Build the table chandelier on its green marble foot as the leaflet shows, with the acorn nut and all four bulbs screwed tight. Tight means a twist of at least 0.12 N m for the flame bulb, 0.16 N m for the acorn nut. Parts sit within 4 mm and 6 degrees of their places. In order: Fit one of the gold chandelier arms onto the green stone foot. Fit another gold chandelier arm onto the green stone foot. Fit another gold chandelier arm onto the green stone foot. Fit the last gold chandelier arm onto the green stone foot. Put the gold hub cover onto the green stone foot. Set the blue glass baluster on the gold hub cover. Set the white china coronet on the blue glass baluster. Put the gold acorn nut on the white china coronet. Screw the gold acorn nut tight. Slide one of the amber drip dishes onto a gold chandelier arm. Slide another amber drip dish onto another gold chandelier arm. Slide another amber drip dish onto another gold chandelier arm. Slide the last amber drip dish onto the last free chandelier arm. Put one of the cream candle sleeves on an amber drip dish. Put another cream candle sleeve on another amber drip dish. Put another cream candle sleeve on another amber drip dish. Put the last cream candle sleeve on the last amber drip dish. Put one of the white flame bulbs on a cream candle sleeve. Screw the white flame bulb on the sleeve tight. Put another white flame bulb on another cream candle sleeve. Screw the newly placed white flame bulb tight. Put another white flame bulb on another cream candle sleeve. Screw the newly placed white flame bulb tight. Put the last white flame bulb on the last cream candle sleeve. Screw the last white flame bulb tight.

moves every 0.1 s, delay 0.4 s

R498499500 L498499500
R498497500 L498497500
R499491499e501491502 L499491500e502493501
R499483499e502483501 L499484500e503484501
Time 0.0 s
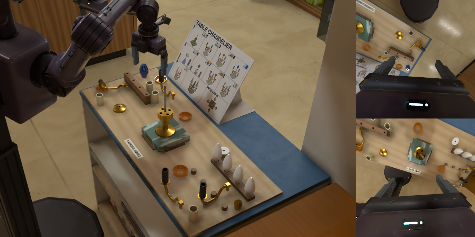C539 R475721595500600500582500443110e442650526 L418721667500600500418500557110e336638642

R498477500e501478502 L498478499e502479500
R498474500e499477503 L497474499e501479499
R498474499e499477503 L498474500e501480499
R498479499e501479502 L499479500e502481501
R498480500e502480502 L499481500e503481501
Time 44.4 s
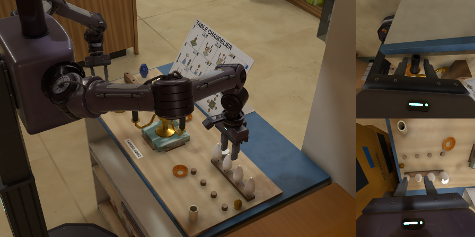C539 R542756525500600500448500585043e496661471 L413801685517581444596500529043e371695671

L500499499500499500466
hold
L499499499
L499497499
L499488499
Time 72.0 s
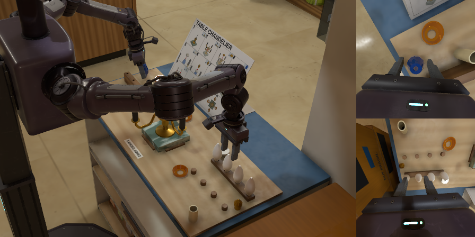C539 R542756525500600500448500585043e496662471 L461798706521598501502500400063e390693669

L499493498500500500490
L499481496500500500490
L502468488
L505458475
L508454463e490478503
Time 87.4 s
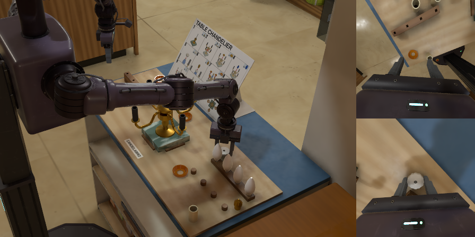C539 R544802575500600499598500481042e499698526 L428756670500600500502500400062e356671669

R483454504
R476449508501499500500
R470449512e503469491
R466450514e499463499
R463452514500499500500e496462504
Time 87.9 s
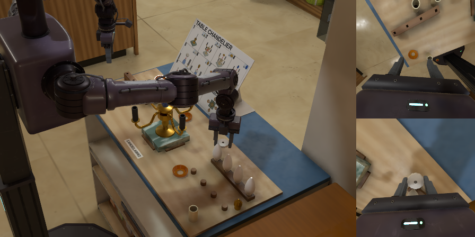C539 R542790576500600500598500481042e502691522 L428756670500600500502500400062e356671669

R462454515e493462507
R461454515500499501500e489460511
R459456516500499501500e487463512 Le504496500
R458458516500499501500e485467513
R456461518e482467516
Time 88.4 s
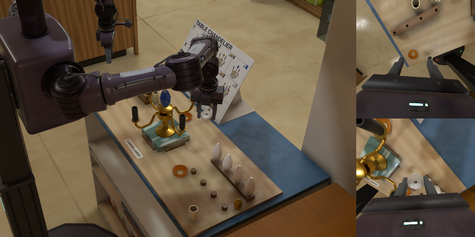C539 R524762584501600501598499482042e503672515 L428756670500600500503500400062e356671669

R456465518500499500500e482472517
R460476517e484481517
R466490513e486486516
R478504508e492495513
R490512503
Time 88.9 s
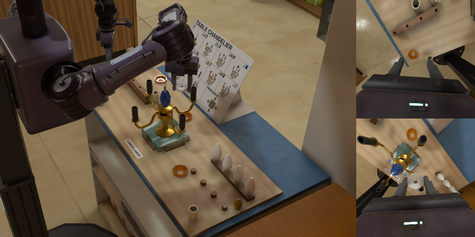C539 R503741593500600501599500484042e496651520 L428756670500600500502500400062e357670669

R496510500
hold
hold
hold
R499502498
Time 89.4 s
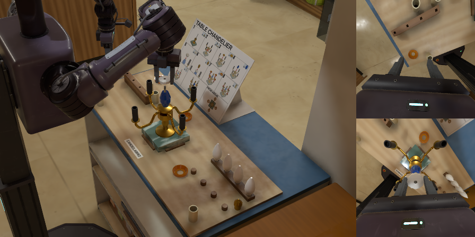C539 R488738599501600500599499484042e490645526 L428756670500600500502500400062e357670669

R500506497
R501507497
R501507498
R500511499
R499515499
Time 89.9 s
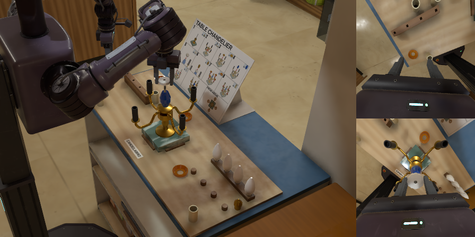C539 R488739599501600501599500484042e490646527 L428756670500600500502500400062e357670669

R499514499
R499509498500499500500
R499504498
R499501498
hold
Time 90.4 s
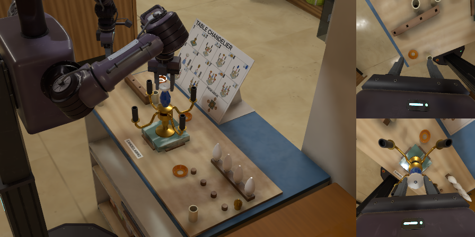C539 R488746599501600501599500484042e492650528 L428756670500600500502500400062e357670669

hold
R499500498500500500523
hold
hold
hold
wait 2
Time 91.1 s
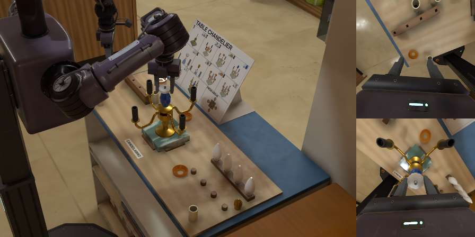C539 R488748599501600500599499485042e492651528 L428756670500600500502500400062e357670669

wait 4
R501500499
hold
hold
hold
R500489497500499500500
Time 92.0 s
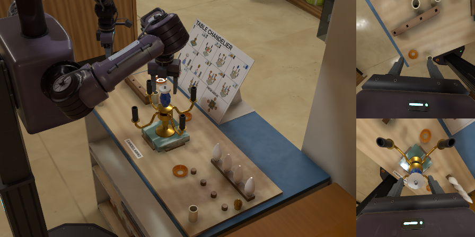C539 R488748599501600500599499485065e492651528 L428756670500600500502500400062e357670669

R502479494500497500500
R510479482500493500500e499486483
R520485468500489500500e503487471
R528495456500483501500e506492463
R533505449500476501500e506496460
R535512448500468500500e507502460
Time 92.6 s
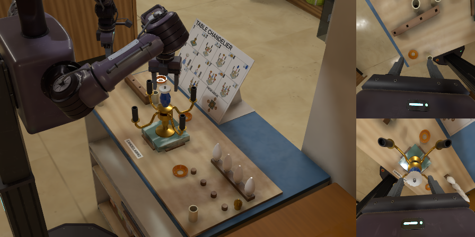C539 R489744598501600500599499487065e492649527 L428756670500600500502500400062e357670669

R533515450500462500500e511514460
R530516452500457500500e510518463
R529517454500454499500e503510470
R528518456500451499500e499503477
R528519457500449499500e498501482
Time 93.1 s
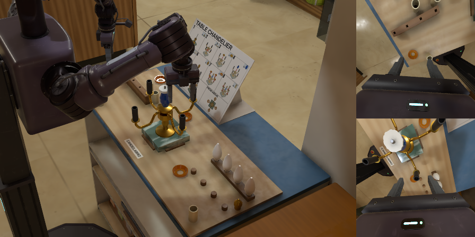C539 R505743575500600501596500527065e495645505 L428756670500600500502500400062e357670669

R527519459500450500500e498501486
R526520459500452500500e499505488
R528523458500453499500e502514484
R530526455500453499500e505524480
R530529453500457499500e505528480
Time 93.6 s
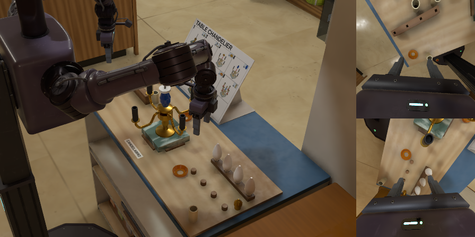C539 R522753551499600501539500592065e497650488 L428756670500600500503500400062e357670669

R530531454500464499500e505531483
R528533457500471500500e505535486
R525535461500477500500e505536491
R518532471500484499500e504531496
R510526484500490499500e504523502
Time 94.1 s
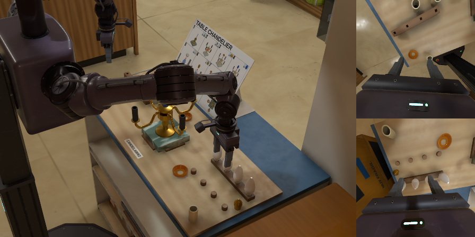C539 R537765530499600500460500591065e498659477 L428756670500600500502500400062e357670669

R504515493500495499500e503514504
R500505498
hold
hold
hold
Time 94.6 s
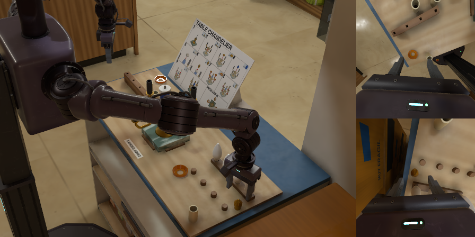C539 R551785509499600500423499564065e500675472 L429756670500600500502500400062e357670669

hold
R499499501
hold
R498499501
hold
hold
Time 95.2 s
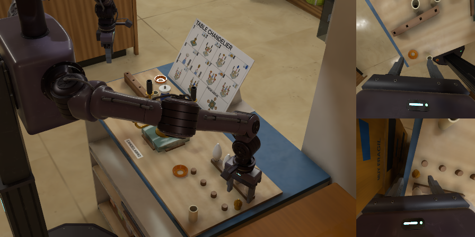C539 R551787509500600500422500563065e500677472 L428756670500600500502500400062e357670669

R499501499501500500484
R499511500
R499521500e504517506
R499526500e503523507
R499525499e503523506
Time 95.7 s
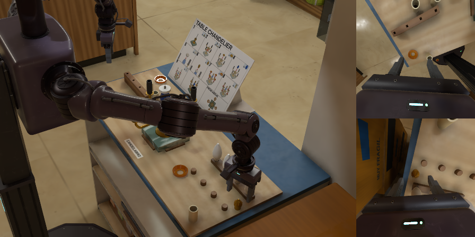C539 R551787510500600500422500563065e500677472 L428756670500600500502500400062e357670669

R499519500e500517505
R498514500e500514504
R499507500e502509505
Re500503503
hold
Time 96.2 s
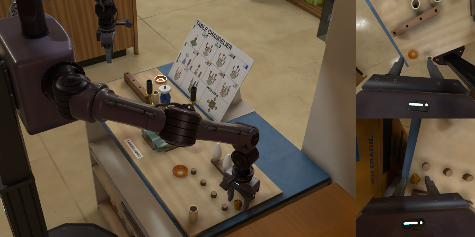C539 R551799510499600500422499563049e501685474 L429756670500600500502500400062e357670669

hold
R499499499500500500460
R498499499500500500460
R498499500500500500460
R499499500500500500460
R499499500500500500469
hold
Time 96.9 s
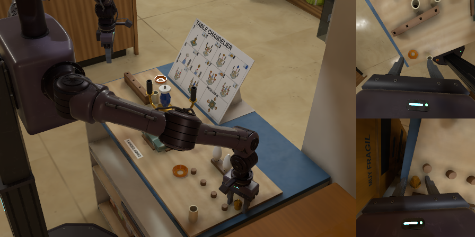C539 R551802510500600501422499563049e501689474 L428756670500600500502500400062e357670669

R499498500
R498487501500498500500
R496475505500495500500
R489463515500491499500
R480456526500486500500
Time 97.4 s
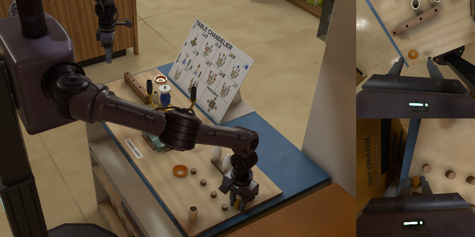C539 R551802510500600500422499563027e501689474 L428756670500600500502500400062e357670669

R475455534500481500500
R472458539499476500500
R471461542499469501500
R470463543500463501500
R469464543500457501500e506479524
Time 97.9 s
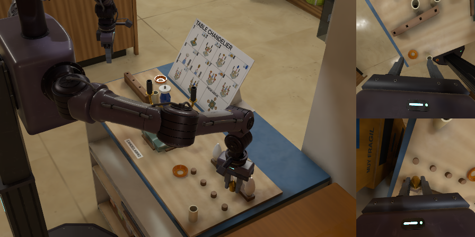C539 R545784518500600501412500548027e499681470 L428756670500600500502500400062e357670669

R468466543500453500500e506478529
R469468543500451500500e505479531
R469469543500450501500e503478534
R469470544500451501500e499470539
R468471545500452500500e496470542
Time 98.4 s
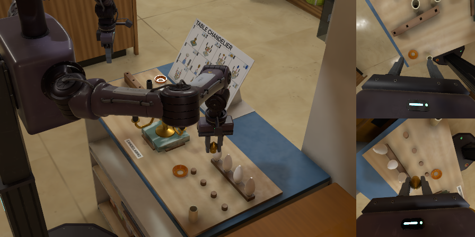C539 R529763542500600500402500480027e501671476 L428756670500600500502500400062e357670669

R467472546500456500500e492471543
R466474546500461501500e487470545
R467476547500467500500e485475546
R467478547501473500500e485484545
R468484545501480501500e485491543
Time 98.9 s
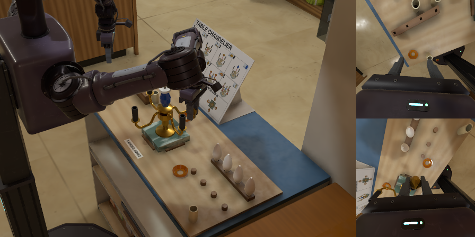C539 R511747567500600499459499409027e500656495 L428756670500600500502500400062e357670669

R471491541500485500500
R479501529500490500500
R487508515501494500500
R495507505
hold
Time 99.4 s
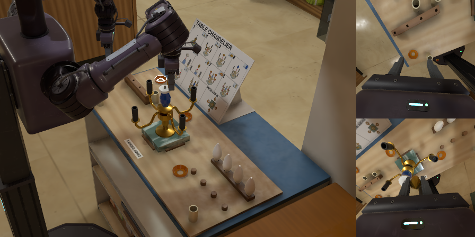C539 R492736593500600499512499401027e492644519 L428756670500600500502500400062e357670669

hold
hold
hold
hold
R500499498
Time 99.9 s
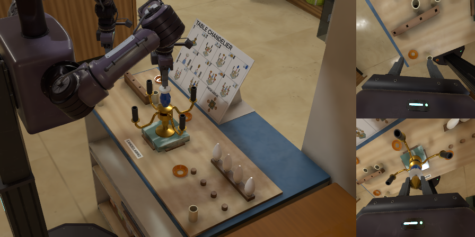C539 R488739600500600499519499402027e489645528 L428756670500600500502500400062e357670669

R500499497
R500499497
R500499498500499500500
hold
hold
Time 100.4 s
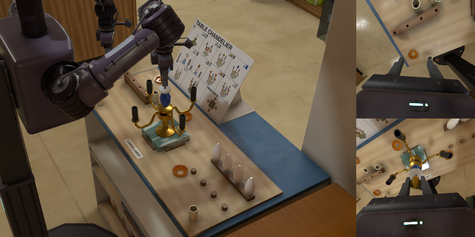C539 R487739600500600499519499402027e489645528 L428756670500600500503500400062e357670669

R501501498
R503504498
R503505498501500501500
R501505498
R500505498
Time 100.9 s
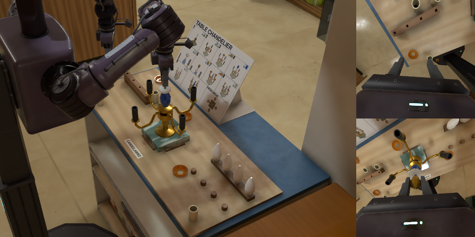C539 R488739599500600499520499402027e489645528 L428756670500600500502500400062e357670669

R499505498
R500504498
R501503498
hold
hold
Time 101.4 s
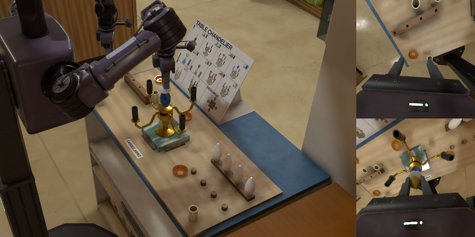C539 R489741599499600500520500402027e490647527 L428756670500600500502500400062e357670669

R501500497500511500500
R501500497500523500500
R501501497500535499500
R501501497500545499500
R501501496500551500500e503506501
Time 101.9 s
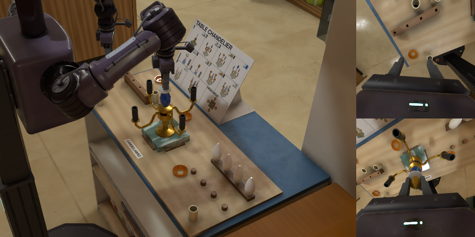C539 R488742599499600500518500402027e490647528 L428756670500600500502500400062e357670669

R501501496500553500500e501503501
R501501496500554500500e500501501
R500501496500554500500e501503501
R500501496500554499500e500501502
R500501496500554499500e499500502
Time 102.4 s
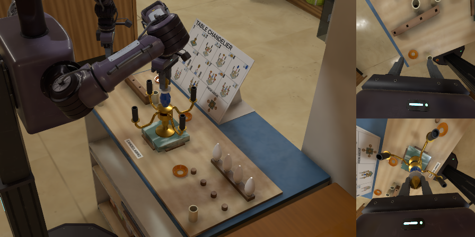C539 R488742599500600500444500417027e493651527 L428756670500600500502500400062e357670669

R499501496500554500500e499499502
R499501496500554499500e500502503
R499501496500554499500e499501504
R499501497500554500500e499502504
R499501497500554500500e498501504
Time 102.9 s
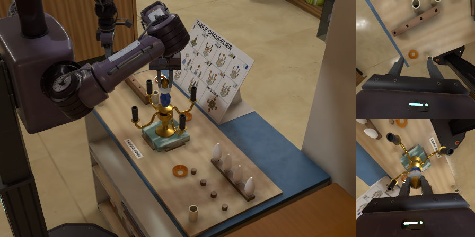C539 R488742599500600501400500505027e493651527 L428756670500600500502500400062e357670669

R498501497500554499500e497499505
R498501497500554500500e499501505
R498501498500553500500e499502505
R499501498500554500500e499503505
R499501498500554500500e498500505
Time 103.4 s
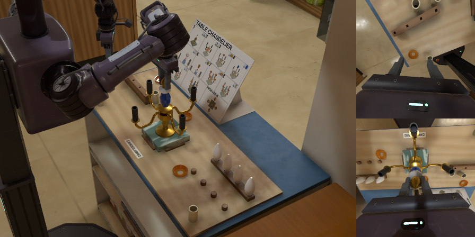C539 R488742599501600500453500588027e493651527 L428756670500600500502500400062e357670669

R499501499500554500500e499502505
R499501499500553500500e499502504
R500501499500553500500e499502504
R500501499500553500500e499501503
R500501499500553500500e500502503
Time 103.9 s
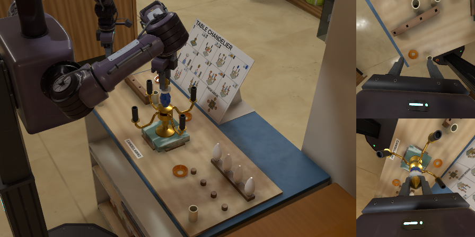C539 R488742600501600500542500591027e492650528 L428756670500600500502500400062e357670669

R501501499500554500500e500502502
R501501499500554499500e501503502
R501501498500553499500e500502502
R501501498500551499500
R501501498500547499500e504509500
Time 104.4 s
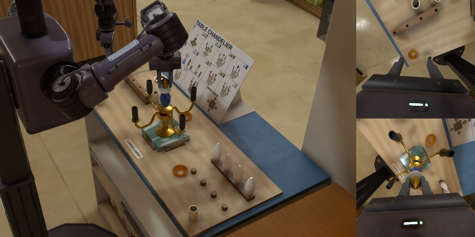C539 R488742600500600499599500511027e492650529 L428756670500600500502500400062e357670669

R501501498500537499500
R501501498500525499500e506514501
R501500498500513499500
hold
hold
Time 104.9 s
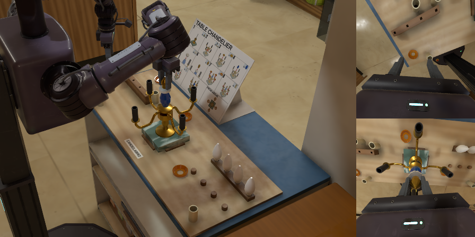C539 R488742600499600499565500424027e493653528 L428756670500600500502500400062e357670669

R500499498500500500500
hold
hold
hold
hold
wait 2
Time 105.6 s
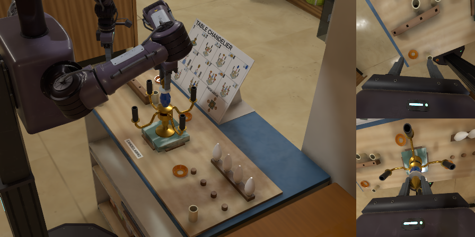C539 R488742600499600499545500410027e495656527 L428756670500600500502500400062e357670669

hold
R500499498500500500513
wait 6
R499500499500494500500e497496503
R500501499500484499500e493488504
R500500499500472499500
R500499499500461500500e493489504
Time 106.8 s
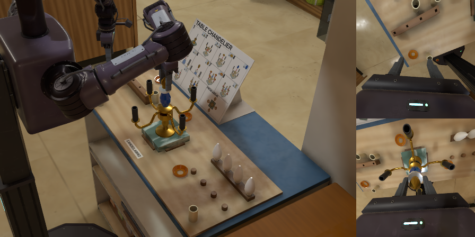C539 R489742599499600499545500410040e495656527 L428756670500600500502500400062e357670669

R500500498500453500500
R499500498500450500500
R498499499500449500500
R499499499500448500500
R499499498500448500500
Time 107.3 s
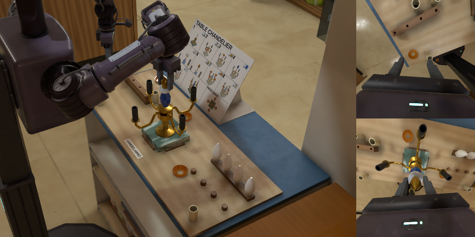C539 R489743600500600499577499436040e492651528 L428756670500600500502500400062e357670669

R498499498500449500500e490488504
R498500498500448500500
R499499498500448500500
R499499498500449500500e488487505
R499499498500448500500
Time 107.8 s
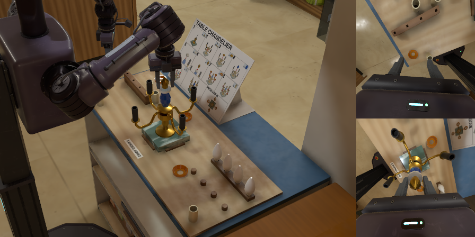C539 R488743600501600499598499519040e489645529 L428756670500600500502500400062e357670669

R499499497500448500500
R499499497500449500500
R500499497500449500500e496498502
R500499498500448500500e502502500
R500500498500448500500
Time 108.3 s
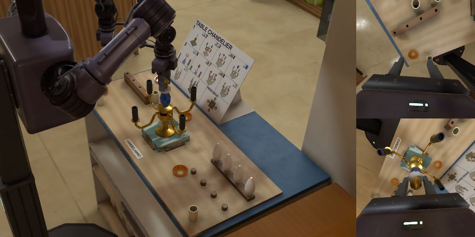C539 R488743599501600500527500596040e482638530 L428756670500600500502500400062e357669669

R500500498500448500500e500501501
R500499498500448500500e504504499
R501499498500449500500e502503500
R501499498500449500500e501502501
R500500498500448500500e502503501
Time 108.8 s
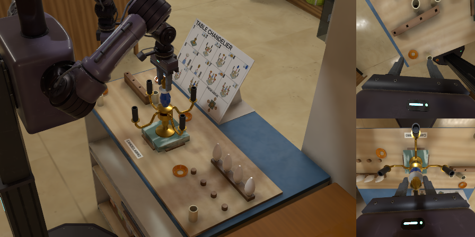C539 R488743599501600500441500581040e480635530 L428756670500600500502500400062e357669669

R500500499500448500500e500501503
R500499499500448500500e499501504
R500499499500448500500e500502503
R500500498500449500500e501503503
R500500498500450500500e499502504
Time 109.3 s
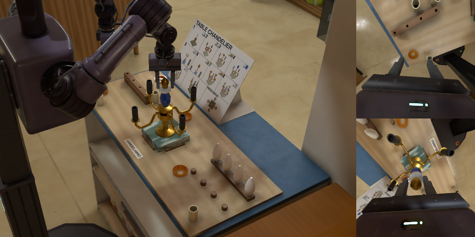C539 R488743599500600501401500484040e481636529 L428756670500600500502500400062e357670669

R500499499500452500500e499502504
R500499499500460500500
R500499499500472500500
R499499499500484500500
R499499499500494500500
